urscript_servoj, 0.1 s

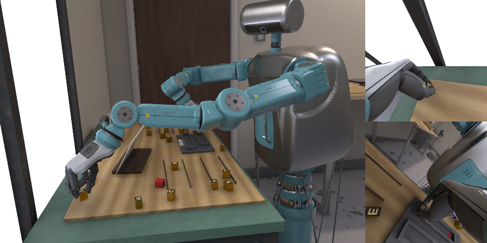R joints 95 31 -90 100 120 -100 -109, 382 -136 46, -1 1 -100, -100 0 1, 9, tips 15 29 124, 15 60 126, 7 45 62. L joints 85 22 -35 29 27 -60 44, 769 400 55, 17 -19 -97, -75 -66 0, 8, tips 16 -31 124, 15 -63 126, 6 -45 63. Torso joints 226. Base. Camera 587 1141 401, -10 -97 -24, -99 12 -4
servoj([1.6615, 0.5438, -1.5725, 1.7473, 2.0910, -1.7537, -1.8948]) # right
rq_move(231) # right
set_thumb([0.015, 0.029, 0.124]) # right
set_index([0.015, 0.060, 0.126]) # right
set_middle([0.007, 0.045, 0.062]) # right
servoj([1.4890, 0.3887, -0.6027, 0.5041, 0.4631, -1.0497, 0.7760]) # left
rq_move(234) # left
set_thumb([0.016, -0.031, 0.124]) # left
set_index([0.015, -0.063, 0.126]) # left
set_middle([0.006, -0.045, 0.063]) # left
set_torso([0.226])
set_base([0.000, 0.000, 0.0000])

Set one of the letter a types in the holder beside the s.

servoj([1.6616, 0.5449, -1.5724, 1.7483, 2.0903, -1.7543, -1.8949]) # right
rq_move(233) # right
set_thumb([0.016, 0.028, 0.124]) # right
set_index([0.015, 0.061, 0.126]) # right
servoj([1.3776, 0.4832, -0.5827, 0.8338, 0.4757, -1.2159, 0.8559]) # left
rq_move(255) # left
set_thumb([0.016, -0.043, 0.121]) # left
set_index([0.017, -0.050, 0.122]) # left
